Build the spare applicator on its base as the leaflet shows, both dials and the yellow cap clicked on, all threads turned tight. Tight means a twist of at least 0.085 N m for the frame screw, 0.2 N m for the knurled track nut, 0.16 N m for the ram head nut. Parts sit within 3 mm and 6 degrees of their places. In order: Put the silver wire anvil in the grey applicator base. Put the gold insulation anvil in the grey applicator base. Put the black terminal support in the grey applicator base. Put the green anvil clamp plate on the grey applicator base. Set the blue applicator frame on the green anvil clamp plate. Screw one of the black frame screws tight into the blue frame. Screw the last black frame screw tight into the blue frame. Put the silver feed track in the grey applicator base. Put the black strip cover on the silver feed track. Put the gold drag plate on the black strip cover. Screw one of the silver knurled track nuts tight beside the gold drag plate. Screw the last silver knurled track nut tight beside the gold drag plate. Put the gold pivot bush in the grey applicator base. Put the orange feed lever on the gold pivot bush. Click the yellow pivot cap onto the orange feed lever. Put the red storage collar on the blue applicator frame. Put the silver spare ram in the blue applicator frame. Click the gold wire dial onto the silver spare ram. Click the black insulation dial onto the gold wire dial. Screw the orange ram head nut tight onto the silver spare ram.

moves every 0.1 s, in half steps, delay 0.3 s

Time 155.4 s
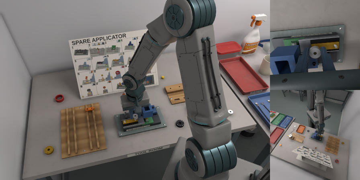C546 R493704399499600500403499476023e528569371

R500510500
R500510500
R500508500
hold
hold
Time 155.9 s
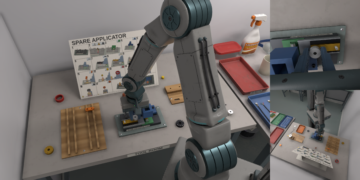C546 R493706398499600501403500476023e526570373

R500504500500542500500
R500504500500586500500e471498482
R500504500500608500500
R500502500500610500500
R500502500500612500500
R500502500500612500500
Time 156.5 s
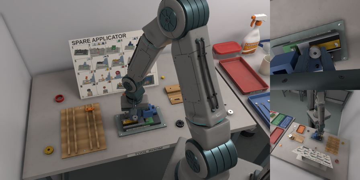C546 R493707399500600501401500514023e522569370

R500502500500610500500
R500502500500610500500
R500502500500612500500e468502479
R498502501500612500500
R498502501500610500500
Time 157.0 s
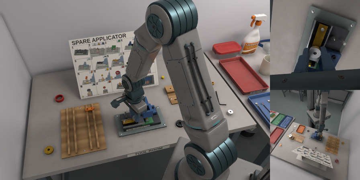C546 R493707399500600500456500590023e515569365

R498502501501610502500
R498502501501610502500
R498502501500612500500
R500502500500612500500
R500502500500610500500e463510475
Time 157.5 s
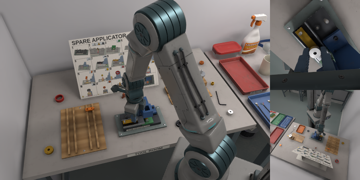C546 R493707399500600500551500586023e508570360

R500502500500610500500
R498502501500610500500
R498502501500610500500
R500502500500610500500
R500502500500612500500
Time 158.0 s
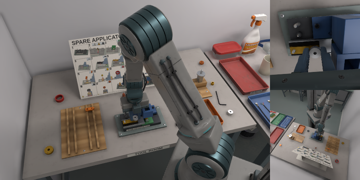C546 R493707399500600500600500506023e499572354

R500502500500604500500
R498502501500566500500
R498500501500526500500
hold
hold
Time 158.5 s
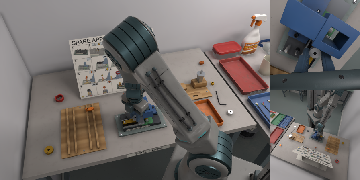C546 R493707399500600500564500423023e492576349

R498502501500500500510
R498502501500500500507
R500500500500494500500
R502500499500458491500
R502500499500416484500
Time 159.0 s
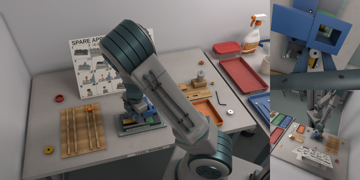C546 R493707399500600500560500420033e492576349

R497500499498394485500
R500500500495392491500e517492509
R501500502492392498500
R500500500490392499500
R500498500492392498500
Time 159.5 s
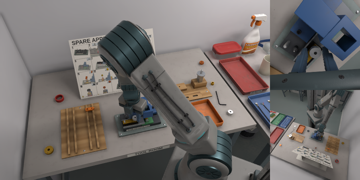C546 R493707399508600502594493467030e493575349

R500498500492392498500
R499500498492392498500
R500500500491392496500
R499500498491392496500
R500500500490392499500
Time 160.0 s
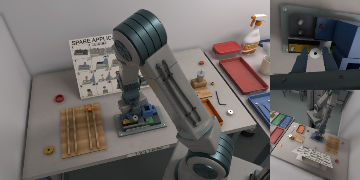C546 R493707399508600502580492560030e501572355

R500500500490392499500
R500500500492392498500
R499500498492392498500e521496516
R502500499491392496500
R503500501491392496500
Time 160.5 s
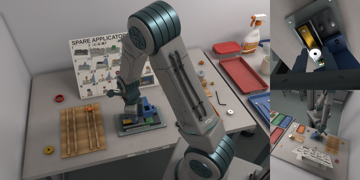C546 R493707399508600502494498600030e509571361

R500500500490392499500
R500500500490392499500
R502500499492392498500
R502500499492392498500
R500500500490392499500
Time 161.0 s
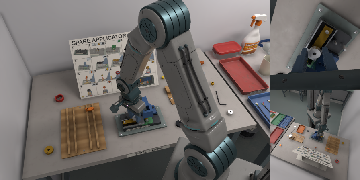C546 R493707398508600502414506551030e515570367

R501500502489392497500
R501500502491392496500
R500500500492392498500
R502500499490396499500e545510534
R501500502493414504500e556512537
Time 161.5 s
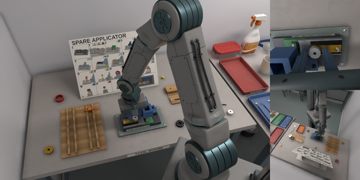C546 R493707399508600502410508457030e523571373

R501500502493432508500e559512535
R501500497494444510500e579524550
R499502498494450510470e607544571
R500500504498468508500e584540556
hold
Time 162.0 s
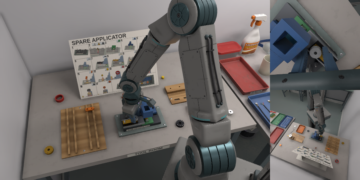C546 R493707399504600501467503405030e537574383

hold
hold
hold
R498500501500546500500e500500500
R500500500500592500500
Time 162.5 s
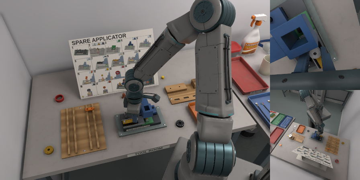C546 R493707399499600500486500401023e548579390

R500500500500614500500
R500500500500616500500
R500500500500616500500
R500500500500616500500
R500500500500614500500
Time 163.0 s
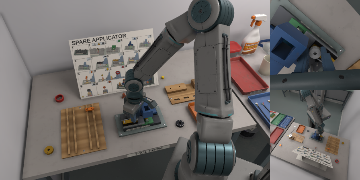C546 R493707398499600500432499427023e543576386

R500500500500614500500
R500500500500614500500
R500500500500614500500
R500500500500612500500
R500500500500612500500
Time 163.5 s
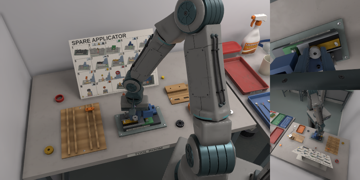C546 R493707398499600500402499521023e534572379

R500500500500614500500
R500500500500614500500
R500500500500614500500
R500500500500612500500
R500500500500612500500
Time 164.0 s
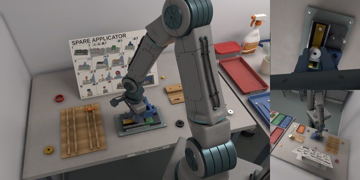C546 R492707399500600500467500594023e525570373

R500500500500612500500
R500500500500614500500
R500500500500614500500
R500500500500612500500
R500500500500612500500
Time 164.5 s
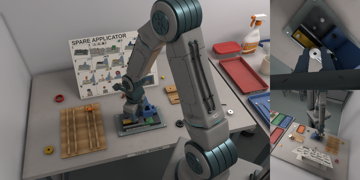C546 R493707399500600500563501578023e518570368

R500500500500612500500
R500500500500614500500
R500500500500614500500
R500500500500612500500
R500500500500612500500
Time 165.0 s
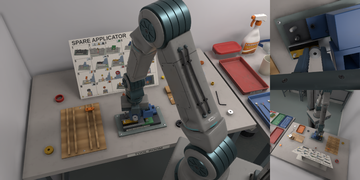C546 R493707399499600500599501487023e511570362

R500500500500614500500
R500500500500614500500
R498500501500612500500
R498500501500612500500
R498500501500612500500
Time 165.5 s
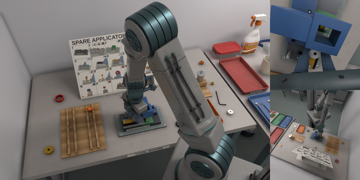C546 R493707399500600500541500409023e502572356

R498500501500614500500
R498500501500614500500
R498500501500614500500
R498500501500606500500
R498500501500568500500
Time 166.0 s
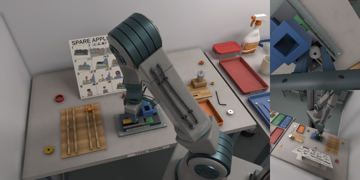C546 R493707399500600500444500417023e493575350

hold
hold
hold
R500500500500498500510
R500500500500498500507
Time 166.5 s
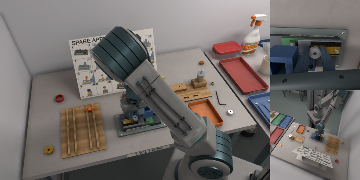C546 R493707399500600501406500465023e488578346

hold
R503500501
R501500502500476496500
R500500500501432486500
R500500500500398484500
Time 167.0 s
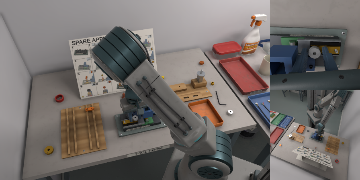C546 R493707399500600501406500465030e488578346

R500500500496388489500
R503500501493388495500
R501500502490388499500
R500500500490386499500
R501500502492386498500
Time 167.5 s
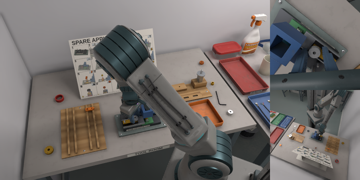C546 R493707399508600503462506408030e491576347

R500500500491388496500
R498498501489388497500
R498500501489388497500
R500500500490388499500
R500500500490388499500
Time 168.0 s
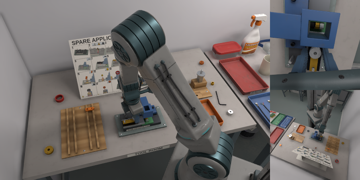C546 R493707399508600502559497419030e499573354

R500498500490388499500
R500500500492388498500
R500500500492388498500
R499500498491386496500
R500500500489386497500e534498527
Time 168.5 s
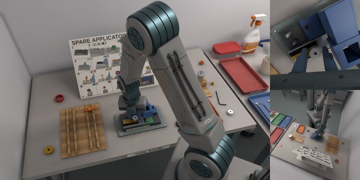C546 R493707399508600502599492508030e507571361

R500500500489388497500
R500500500490388499500
R499500498492388498500
R501500497492388498500
R502500499491388496500
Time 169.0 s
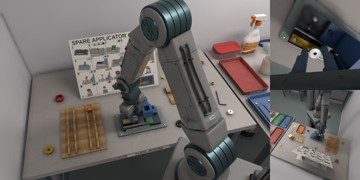C546 R493707399508600502545495589030e515570367

R502500499489388497500
R500500500489388497500
R500500500490388499500
R500500500492388498500
R502500499492388498500
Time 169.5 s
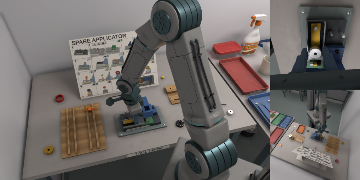C546 R493707398508600502448503585030e522571373

R500500500490386499500
R503500501489386497500e539512533
R501500502491388496500
R500500500492388498500
R500500500490388499500
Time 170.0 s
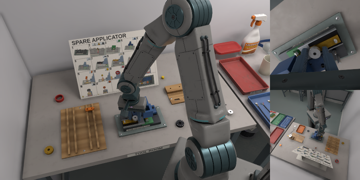C546 R493707398508600502400508500030e531573379

R503500501489388497500
R501500502490386503500
R498500501491386512500e574526536
R500500500493412516470e582532539
R501500502496456509500
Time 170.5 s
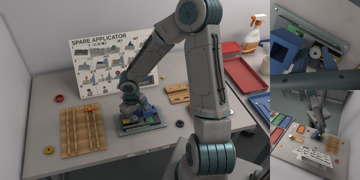C546 R493707399506600502448505415030e540577386

R498500501499488503500
hold
hold
hold
R500500500500546500500
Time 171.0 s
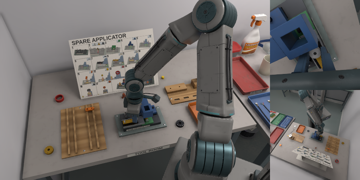C546 R493707399499600500486500401023e551581391

R500500500500590500500
R500500500500614500500
R500500500500614500500
R500500500500614500500
R500500500500614500500
